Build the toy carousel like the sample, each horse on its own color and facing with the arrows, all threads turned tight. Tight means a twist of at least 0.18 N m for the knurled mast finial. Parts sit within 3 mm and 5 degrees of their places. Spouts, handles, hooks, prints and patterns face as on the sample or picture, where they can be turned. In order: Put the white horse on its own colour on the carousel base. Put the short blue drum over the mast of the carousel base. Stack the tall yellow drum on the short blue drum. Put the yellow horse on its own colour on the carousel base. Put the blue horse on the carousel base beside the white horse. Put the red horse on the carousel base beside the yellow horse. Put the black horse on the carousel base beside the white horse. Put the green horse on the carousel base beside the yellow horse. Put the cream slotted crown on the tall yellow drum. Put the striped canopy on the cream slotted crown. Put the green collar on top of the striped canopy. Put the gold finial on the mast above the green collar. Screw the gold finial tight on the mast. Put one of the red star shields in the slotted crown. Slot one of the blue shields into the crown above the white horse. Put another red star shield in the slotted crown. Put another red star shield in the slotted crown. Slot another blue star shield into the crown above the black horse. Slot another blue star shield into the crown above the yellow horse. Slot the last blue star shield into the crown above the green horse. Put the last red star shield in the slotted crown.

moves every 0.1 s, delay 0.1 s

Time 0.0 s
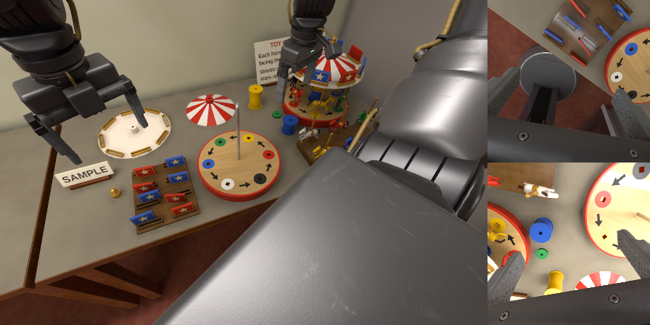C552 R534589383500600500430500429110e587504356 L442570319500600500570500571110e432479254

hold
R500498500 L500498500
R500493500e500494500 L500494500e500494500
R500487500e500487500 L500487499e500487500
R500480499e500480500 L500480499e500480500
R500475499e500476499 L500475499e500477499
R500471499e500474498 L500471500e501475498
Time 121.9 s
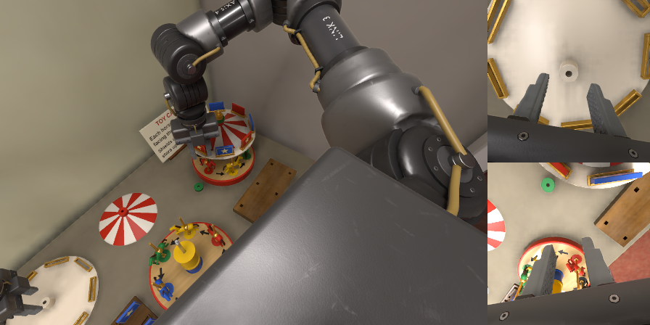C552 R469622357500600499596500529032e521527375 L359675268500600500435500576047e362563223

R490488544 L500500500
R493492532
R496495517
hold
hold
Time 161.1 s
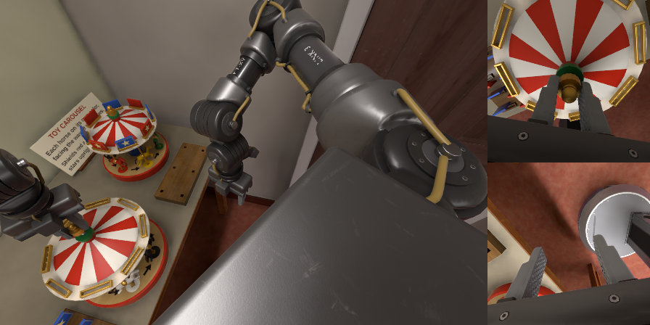C552 R491646332500600500585500447057e518545377 L404623298499600500579500561024e377530249

L500503500
L500503500
hold
L500501500
L500500500
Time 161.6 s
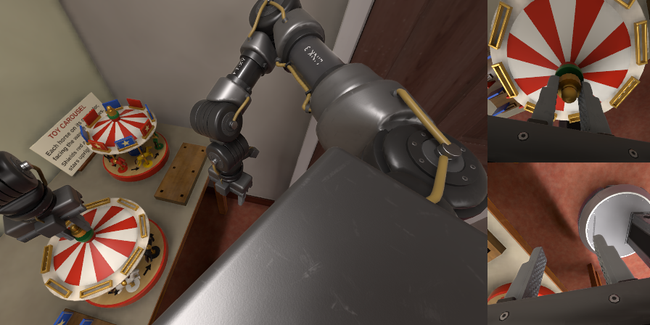C552 R491646332500600500585500447057e518545377 L404625298500600500579500561024e377531250

hold
hold
L500500500500500500510
L500500500500500500509
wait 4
L500501500500502500497
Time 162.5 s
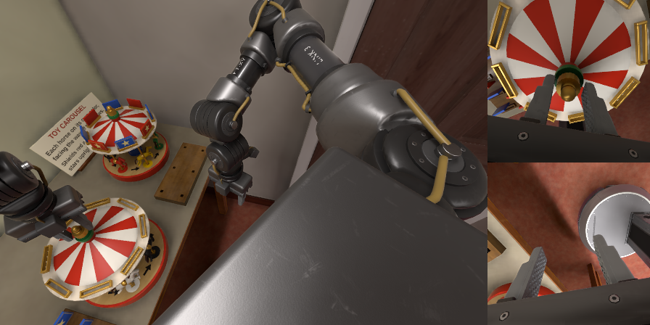C552 R491646332500600500585500447057e518545377 L404625298499600500579501561033e377532250

L500503499500504500500
L500503499500504500497
hold
L500500500500501500497
hold
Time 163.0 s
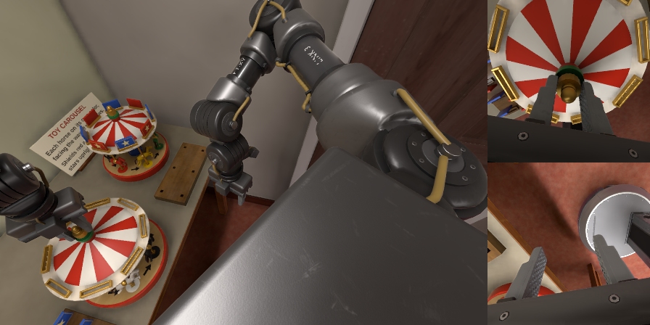C552 R491646332500600500585500447057e518545377 L404626298500600500582500557027e377532250

hold
L501500500500503500496
L501501500500521500500
L501501500500540500500
L501502500500553500500
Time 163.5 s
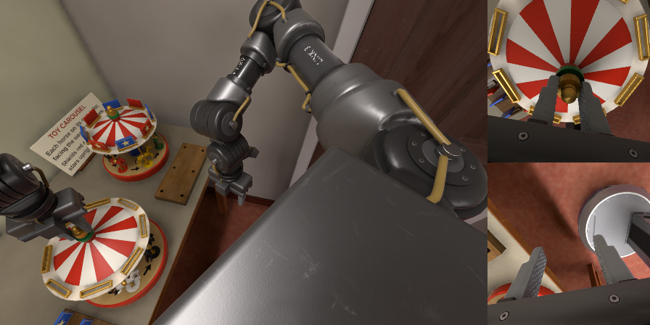C552 R491646332500600500585500447057e518545377 L404626298499600500584501555025e377532250

L501502500500556500500
L501501500500556500500
L501501500499556500500
L501501500499556500500
L501501500500556500500
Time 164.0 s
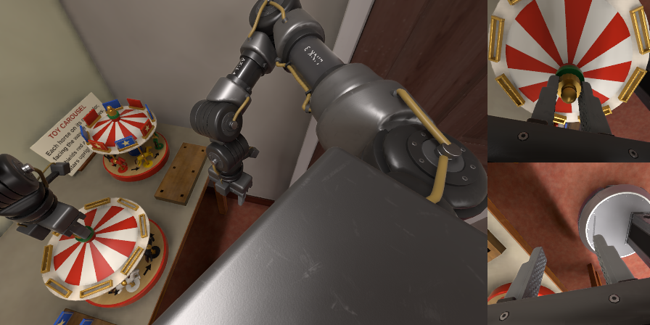C552 R491646332500600500585500447057e518545377 L404626298500600500592500461025e378529250

L502501500500556500500
L502502500500556500500
L502501500500556500500
L502501500500556500500
L502501500500556500500
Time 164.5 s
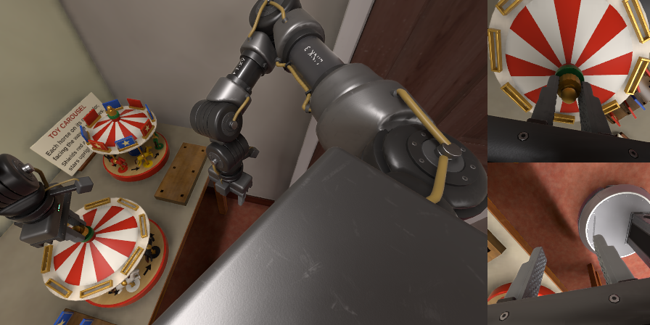C552 R491646332500600500585500447057e518545377 L404626298500600500524500403025e380525251

L502501500500556500500
L502502499500556500500
L502501499500556500500
L502501499499556500500
L502502499499556500500
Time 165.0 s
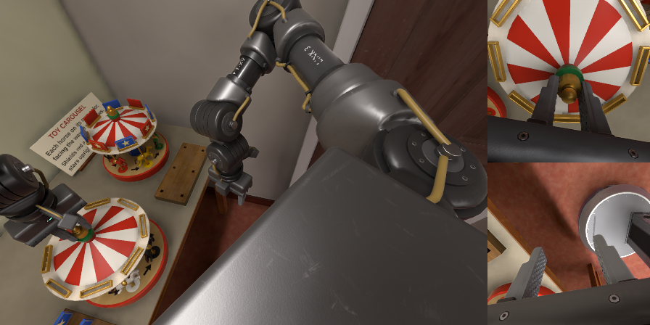C552 R491646332500600500585500447057e518545377 L404626298500600501436500423025e382521252

L502502499499556500500
L502501499500556500500
L502501499499556499500
L501501499499556500500
L501502499499557500500
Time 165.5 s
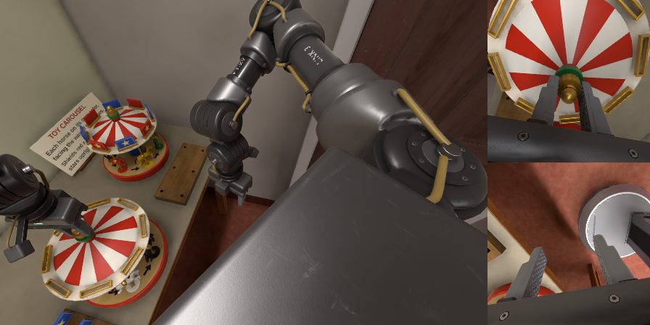C552 R491646332500600500585500447057e518545377 L404626298500600500400500506025e385518253

L501501499500556500500
L501501499500556500500
L501502499500555500500
L501502499500556500500
L501501499499556500500
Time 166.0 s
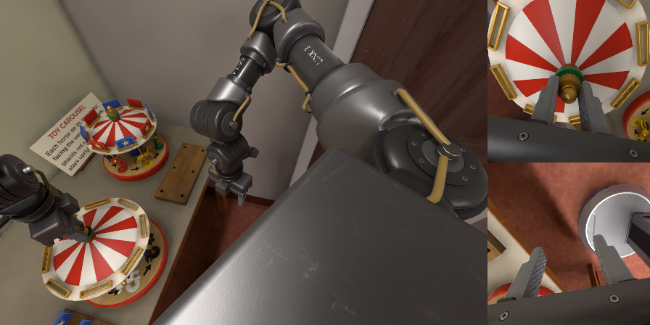C552 R491646332500600500585500447057e518545377 L404626298500600500447500585025e388514255

L500501499499556500500
L500501499500556500500
L500502499500555500500
L500502500500545500500
L500502500500525500500
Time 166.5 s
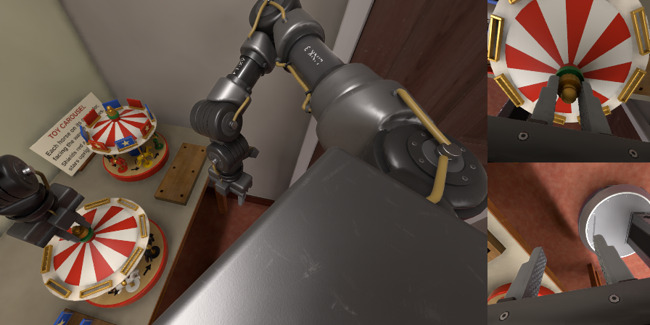C552 R491646332500600500585500447057e518545377 L404626298500600500537500593025e392510256

hold
hold
hold
L500500500500500500500 B500500500
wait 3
L500500500500499500510
